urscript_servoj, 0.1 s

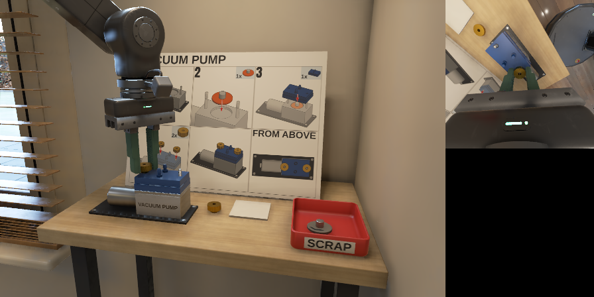R joints -2 37 91 0 51 90, 534 -45 93, 0 0 -100, -100 -3 0, 24. Torso joints 428. Camera 276 -573 273, 62 74 -26, 76 -64 0
servoj([-0.0402, 0.6524, 1.5925, 0.0048, 0.8963, 1.5758])
rq_move(199)
set_torso([0.428])

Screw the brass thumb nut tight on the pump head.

servoj([-0.0408, 0.6534, 1.5928, 0.0047, 0.8941, 2.0863])
rq_move(254)
